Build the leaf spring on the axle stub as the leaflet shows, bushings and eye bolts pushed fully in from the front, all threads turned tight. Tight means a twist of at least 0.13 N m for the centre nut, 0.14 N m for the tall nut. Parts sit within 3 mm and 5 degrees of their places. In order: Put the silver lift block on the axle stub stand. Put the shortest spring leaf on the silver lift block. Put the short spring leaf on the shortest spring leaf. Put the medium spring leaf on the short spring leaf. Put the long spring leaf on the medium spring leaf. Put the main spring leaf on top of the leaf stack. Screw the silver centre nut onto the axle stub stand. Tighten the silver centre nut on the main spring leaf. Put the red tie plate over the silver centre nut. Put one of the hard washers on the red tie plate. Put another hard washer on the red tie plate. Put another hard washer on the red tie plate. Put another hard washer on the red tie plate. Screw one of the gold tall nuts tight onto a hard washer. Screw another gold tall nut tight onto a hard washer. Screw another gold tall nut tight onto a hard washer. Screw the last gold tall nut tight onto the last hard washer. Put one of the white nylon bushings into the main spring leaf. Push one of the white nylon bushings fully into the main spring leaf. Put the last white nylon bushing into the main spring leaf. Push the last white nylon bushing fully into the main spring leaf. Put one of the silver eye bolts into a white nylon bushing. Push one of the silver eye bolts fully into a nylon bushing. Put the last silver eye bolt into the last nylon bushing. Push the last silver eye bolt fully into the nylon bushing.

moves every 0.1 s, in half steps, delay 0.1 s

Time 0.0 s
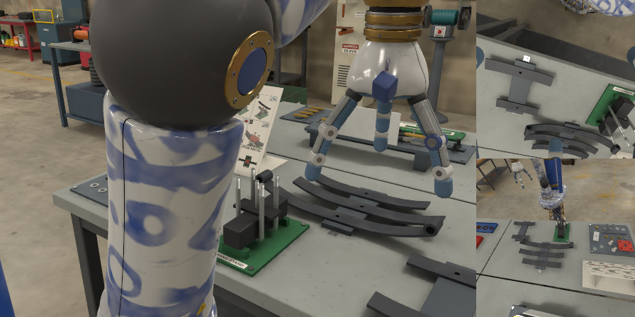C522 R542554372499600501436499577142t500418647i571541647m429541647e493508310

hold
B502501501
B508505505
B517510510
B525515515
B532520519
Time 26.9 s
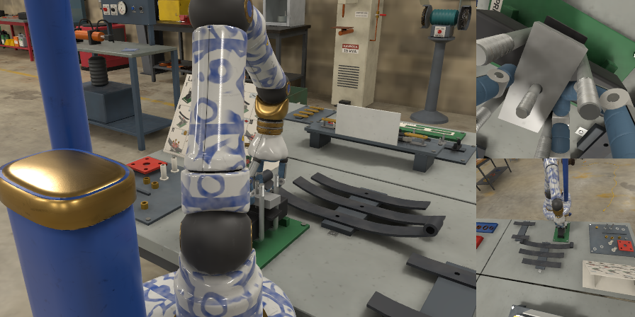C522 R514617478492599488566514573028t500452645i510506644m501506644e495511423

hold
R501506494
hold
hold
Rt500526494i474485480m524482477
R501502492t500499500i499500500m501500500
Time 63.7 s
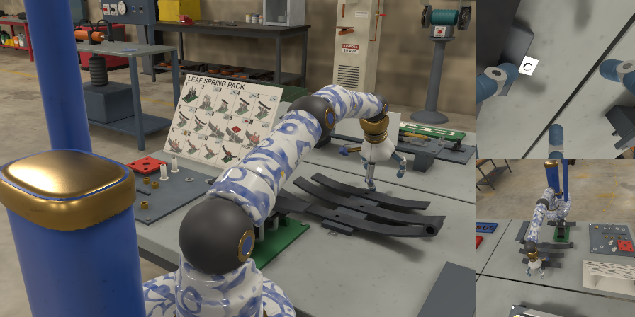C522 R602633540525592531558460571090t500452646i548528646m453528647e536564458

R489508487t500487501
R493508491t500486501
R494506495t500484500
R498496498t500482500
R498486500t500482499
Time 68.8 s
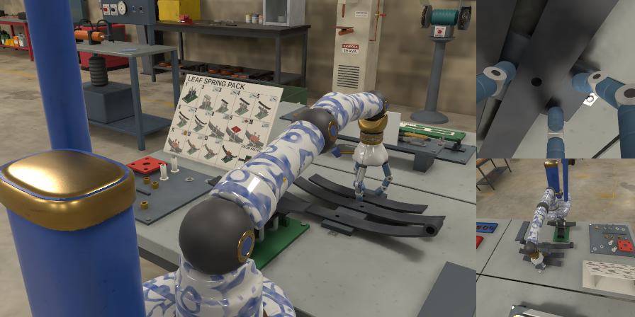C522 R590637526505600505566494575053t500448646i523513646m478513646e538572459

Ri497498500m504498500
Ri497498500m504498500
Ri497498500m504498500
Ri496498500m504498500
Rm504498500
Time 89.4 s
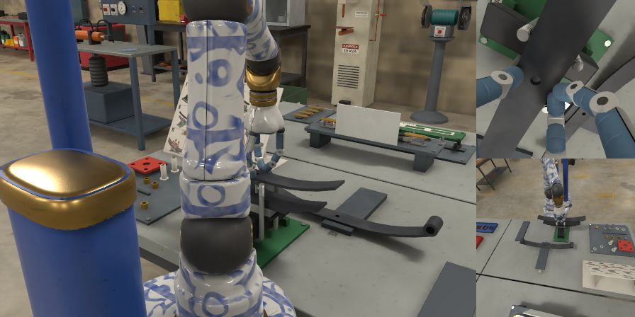C522 R513599480501600500561499579020t500457645i505503646m496503646e494506407

hold
R500502498498502502500
R500510498
R500512498
R500508500
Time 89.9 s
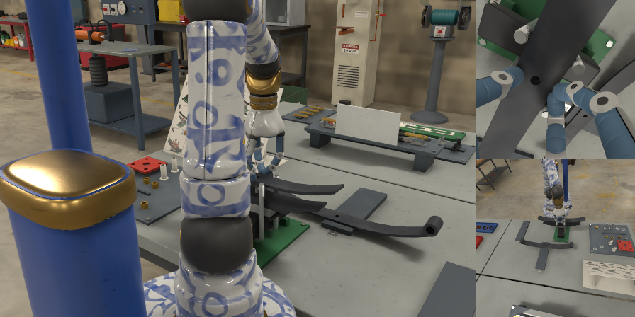C522 R513602479500600500562500579020t500457645i505503646m496503646e494506408

hold
hold
hold
R500500500495500506500
R502508500491502509500
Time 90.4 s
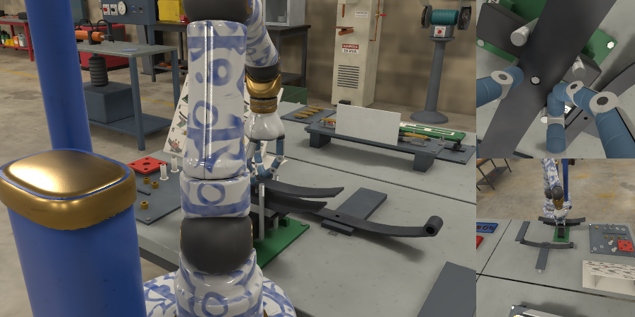C522 R513603480500600500562500579020t500457645i505503646m496503646e494507409

R502512502489502509500
R502512502489500507500
R500512500496500504500
R500514498500500500500
R498510496507500495500
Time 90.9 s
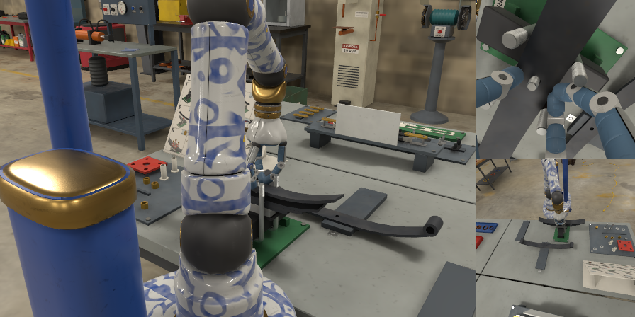C522 R514607480495600493562508578020t500457645i505503646m496503646e495508416

R496504496509500493500
R498498496
hold
hold
R498500498500502500500t500543482i458476444m542475442
R498496498t500532490i470483468m530482467
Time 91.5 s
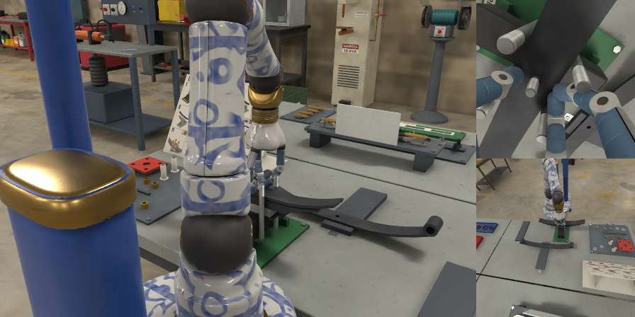C522 R514609480498600498562503578020t500457645i505503646m496503646e494508414

Rt500508500i499500494m501499493
Rt500490502i537521502m465519502
R500494498t500487502i545526501m454526501
R500492498t500485501i549527499m449527499
R500476498t500494500i529516496m462519493
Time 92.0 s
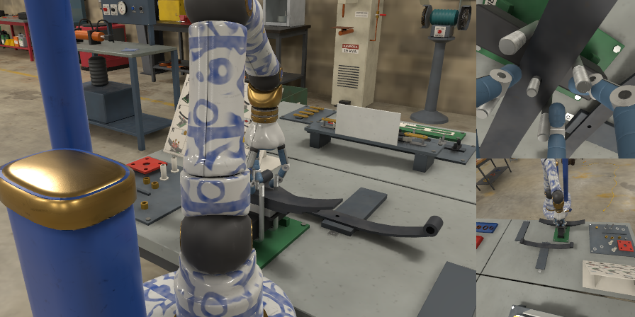C522 R513609480499600498563502578061t500450647i529518648m474517648e494508413

R500456500i507503499m490505498
R502444500t500501500i496497502m505497502
R508444503500500498500i493496502m510495503
R535456514502500498500m507496502
R566472525502500498500
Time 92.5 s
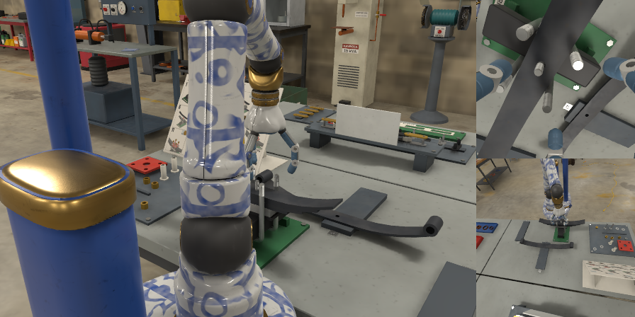C522 R514598480499600498563502578099t500445647i550529646m449529646e494506409

R591492531502498498500
R601504534502498496500
R603508537
R603510537504500496500
R603518537e532530562
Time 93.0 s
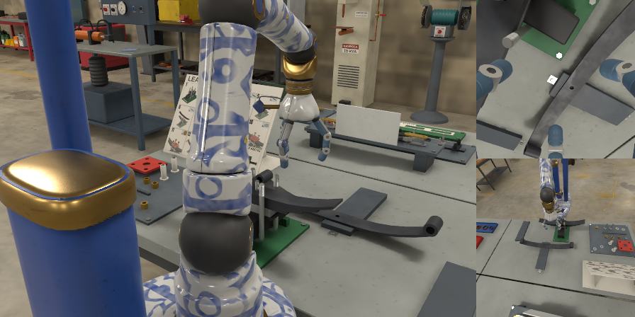C522 R536595488500600500562500578095t500445647i548528647m452528646e499510420

R599528534504500496500e534536562
R589548531504500496500
R576568526505498494500
R554584520507498495500
R535592514
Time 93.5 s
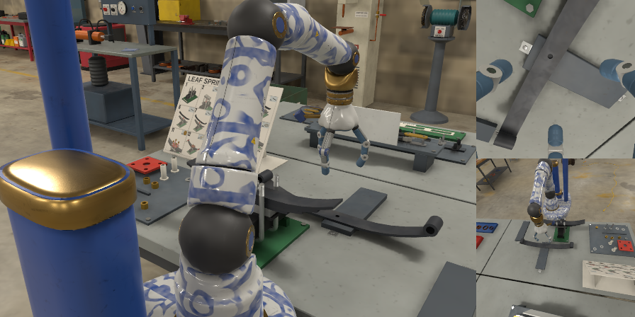C522 R561605497502600503562496579095t500445647i548528647m452528646e509520436

R518584506504500496500
R506566501
R498536498
hold
R500500500
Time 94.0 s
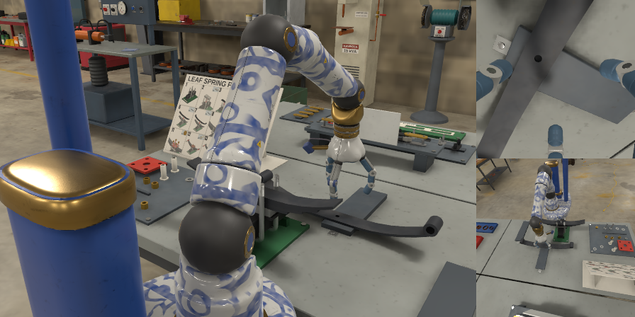C522 R565623498504600506561493579095t500445647i548528647m452528646e514526442

hold
hold
hold
R500520500
R500544500
R500554500500502500500
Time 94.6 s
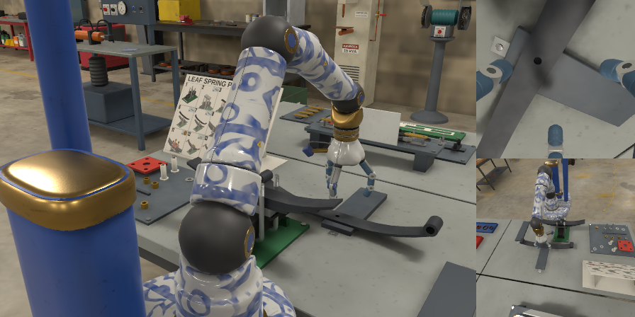C522 R565626498505600506561493579095t500445647i548528647m452528646e514526442

R500550498
R500538498
R500526498
R500518498
R500514498
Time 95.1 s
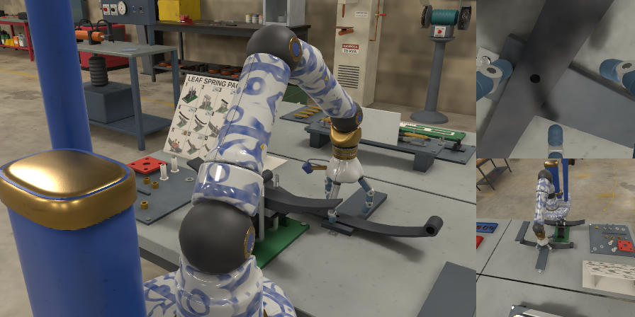C522 R565637498505600506562493578095t500445647i548528647m452528646e516530446

R500510500
Rt500501500i496497500m505498500
hold
Rt500501500i496498500m505497500
Rt500503500i496498500m504497500
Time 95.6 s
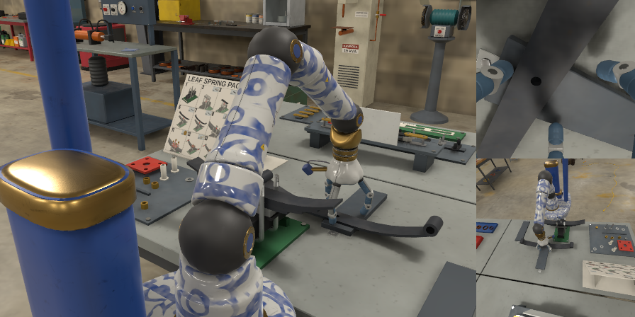C522 R565637498504600505562494578089t500446646i545526647m456526646e517531446

Rt500504501i496498500m504497500
Rt500506501i496498500m504497500
Ri496497500m504498500
Ri496497500m504498500
Ri496497500m504498500
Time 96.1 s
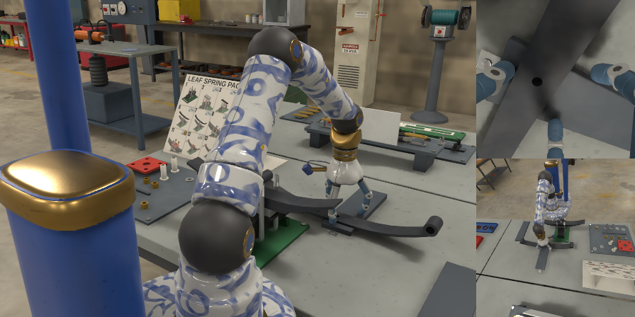C522 R565637498504600504562494578080t500447646i540523647m461522647e517531446

Rt500505500i495498500m504498500
Ri495498500m504498500
Ri495498500m504498500
Rt500501500i496497500m504498500
Ri495497500m504497500
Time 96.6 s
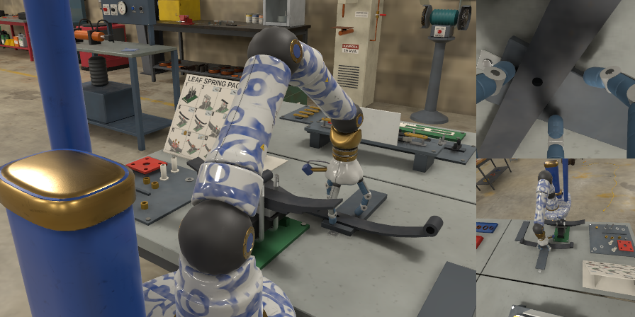C522 R565638498503600504562494578071t500448646i533520647m466519647e517531446

Ri495497500m504497500
Ri495497500m504497500
Ri495497500m504498500
Ri495497500m504498500
Ri495497500m504498500
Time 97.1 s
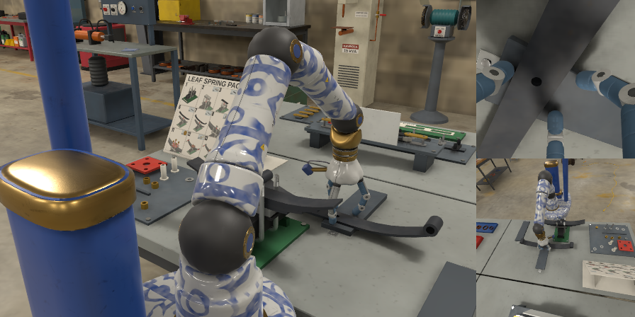C522 R565638498504600505562494578061t500447646i526515647m472516647e517531446

Ri495497500m504498500
Ri495497500m504498500
Ri495497500m504498500
Ri495497500m504498500
Ri495497500m504498500
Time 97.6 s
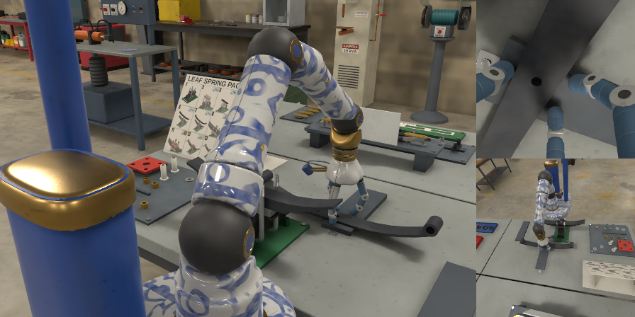C522 R565638498504600505562494578051t500447646i519511647m478513647e517531446

Ri495497500m504498500
Ri495497500m504497500
Ri495497500m504497500
Ri495497500m504497500
Ri495497500m505498500
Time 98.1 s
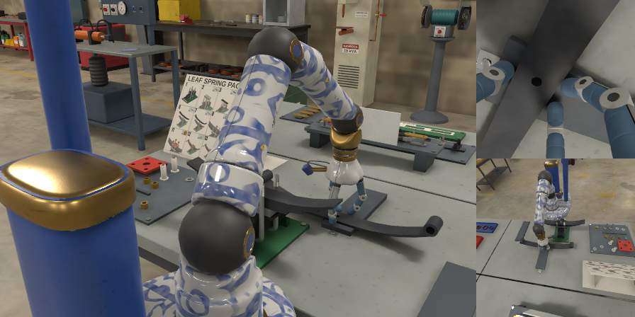C522 R565638498504600505562494578041t500447646i512507647m483509647e517531446

Ri495497500m505498500
Ri494497500m505498500
Ri494496499m505497500
Rt500501501m505497500
Rm505497500
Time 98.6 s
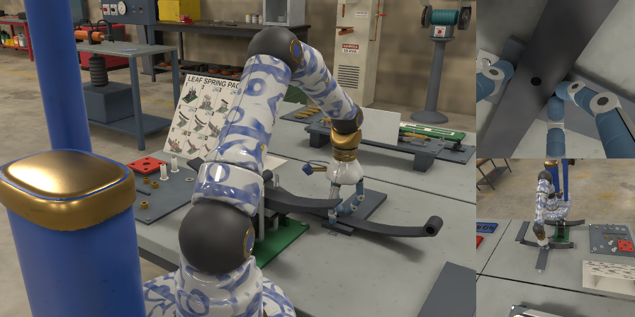C522 R565637498504600505562494578032t500446646i506505648m490506647e517531446

Rm505497500
Rt500510499i488492492m511494493
Rt500530494i469481471m530483473
Rt500548484i457475446m541476449
Rt500550480i455474438m542476442
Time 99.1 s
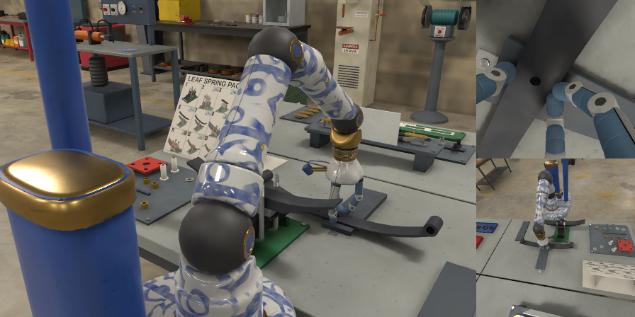C522 R565638498504600505562494578025t500449646i504502647m494503646e517531446

Rt500550480m543475442
Rt500542483i456474439m542476444
Rt500543482i455474438m543475442
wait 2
R498500500
R498488500
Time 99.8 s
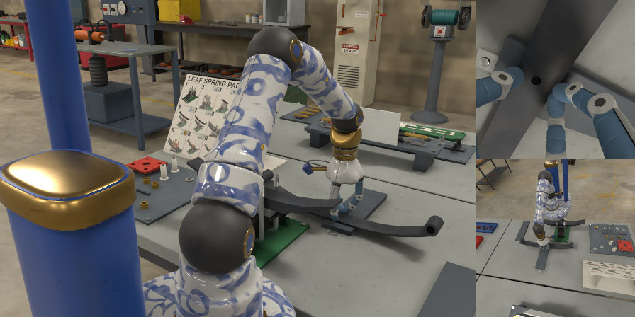C522 R566637498504600505562493578020t500457644i504503647m495504646e517531446

R498468500
R496444498
R488416495500500500500m543475442
R479396492498500502500
R465392488496500504500
